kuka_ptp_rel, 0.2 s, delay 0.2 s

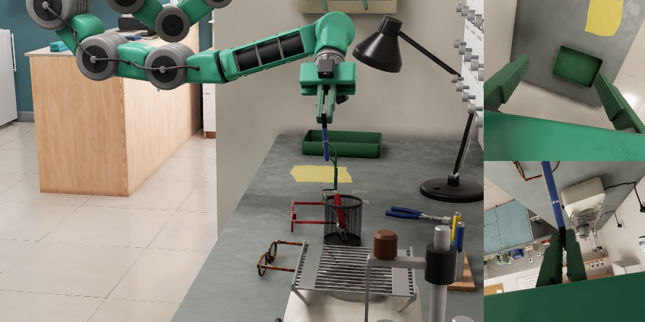R joints 5 42 29 38 -8 -122 -61, 639 -470 285, 0 -76 -65, 100 -5 5, 8. L joints 20 55 57 10 146 142 -156, 639 376 442, 27 -27 -92, -96 -4 -27, 104. Torso joints 396. Camera 741 -1937 608, -17 95 -27, 98 18 -1

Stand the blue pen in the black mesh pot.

R: PTP_REL {A1 -1.87, A2 -4.14, A3 -0.53, A4 2.64, A5 -6.78, A6 8.89, A7 -5.25}
R: GRIP(0.1)
L: PTP_REL {A1 0.01, A2 -0.06, A3 0.08, A4 -0.01, A5 -0.03, A6 0.03, A7 -0.03}
